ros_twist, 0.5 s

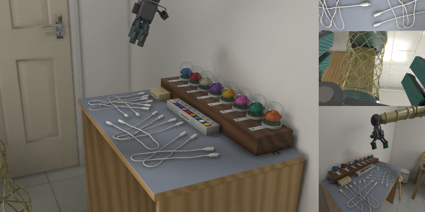R 690 -43 320, -36 3 -93, -12 -99 1, 112. Base. Camera 460 -1414 591, 22 91 -35, 97 -23 1

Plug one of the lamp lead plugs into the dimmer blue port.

twist: {linear: {x: -0.026, y: 0.125, z: 0.004}, angular: {x: -0.01, y: -0.02, z: -0.12}}
gripper: {position: 0.112}
cmd_vel: {linear: {x: 0.000, y: 0.000}, angular: {z: 0.000}}
